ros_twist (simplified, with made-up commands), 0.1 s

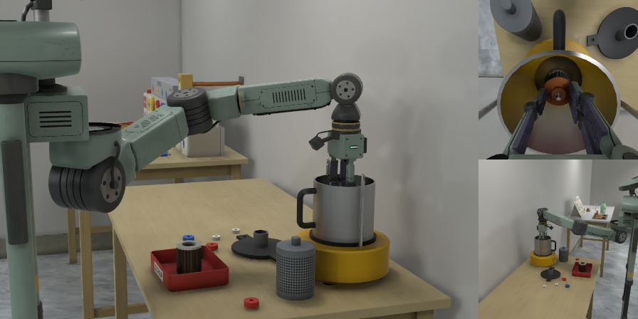R 803 100 183, 0 0 -100, -2 100 0, 39. Base. Camera 153 -1314 557, 27 95 -19, 96 -27 0

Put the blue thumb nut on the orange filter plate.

twist: {linear: {x: 0.000, y: 0.000, z: 0.090}, angular: {x: 0.00, y: 0.00, z: 0.00}}
gripper: {position: 0.039}
cmd_vel: {linear: {x: 0.000, y: 0.000}, angular: {z: 0.00}}
